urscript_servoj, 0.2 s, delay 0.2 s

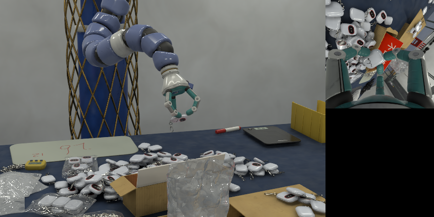R joints 32 -1 20 33 32 -29 32, 582 -515 960, 49 -28 -83, 63 -54 56, 34, tips 0 -32 133, 15 9 129, -22 14 132. Torso joints 787. Camera 1153 -1696 1323, -47 85 -25, 87 49 1
servoj([0.5635, -0.0151, 0.3459, 0.5725, 0.5558, -0.5045, 0.5582])
rq_move(193)
set_thumb([0.000, -0.032, 0.133])
set_index([0.015, 0.009, 0.129])
set_middle([-0.022, 0.014, 0.132])
set_torso([0.787])

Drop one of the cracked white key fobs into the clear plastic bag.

servoj([0.5601, 0.0360, 0.2962, 0.5339, 0.4283, -0.4879, 0.7272])
rq_move(220)
set_thumb([0.000, -0.025, 0.130])
set_index([0.015, 0.009, 0.128])
set_middle([-0.018, 0.006, 0.129])
set_torso([0.788])
